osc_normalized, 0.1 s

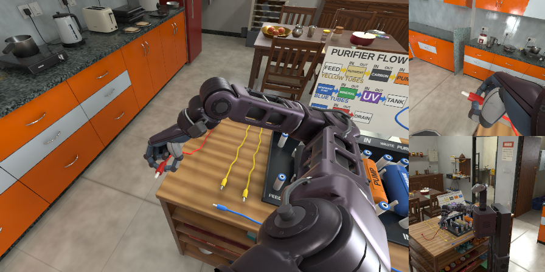R 353 -137 263, -26 41 -87, 86 50 -2, 2, tips 14 28 90, 16 48 91, 5 37 53, -9 36 47, -18 35 43. Base. Head -41 46. Camera 112 -56 616, 53 -45 -72, -65 -76 0

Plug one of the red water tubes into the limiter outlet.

[-0.061, -0.063, 0.024, 0.000, 0.000, 0.000, 1.00, 0.000, 0.000, 0.000, 0.000, 0.000, 0.000, 0.000, 0.000, 0.000, 0.000, 0.000, 0.000, 0.000, 0.000, 0.000, 0.000, 0.000, 0.000, 0.000, 0.000]
